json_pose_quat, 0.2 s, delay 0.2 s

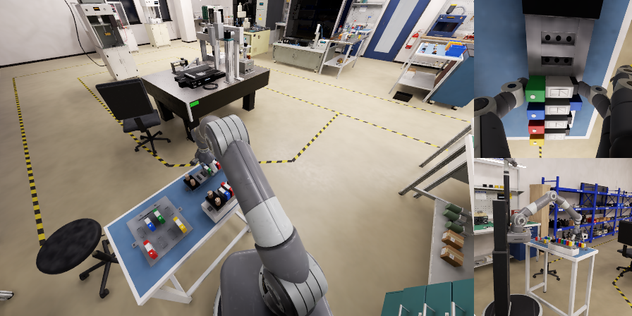R 680 236 52, 4 2 -100, 78 62 5, 68, tips 0 -46 175, 30 102 174, 0 45 177, -30 100 174. Base. Camera 16 144 809, 69 -10 -72, -14 -99 0
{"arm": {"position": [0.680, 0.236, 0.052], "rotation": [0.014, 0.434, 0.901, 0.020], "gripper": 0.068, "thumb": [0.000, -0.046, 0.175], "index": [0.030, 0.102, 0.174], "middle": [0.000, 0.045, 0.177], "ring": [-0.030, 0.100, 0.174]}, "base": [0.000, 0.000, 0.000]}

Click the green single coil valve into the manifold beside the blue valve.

{"arm": {"position": [0.680, 0.237, 0.056], "rotation": [0.013, 0.433, 0.901, 0.019], "gripper": 0.053, "thumb": [0.000, -0.001, 0.160], "index": [0.030, 0.107, 0.171], "middle": [0.000, -0.020, 0.148]}}
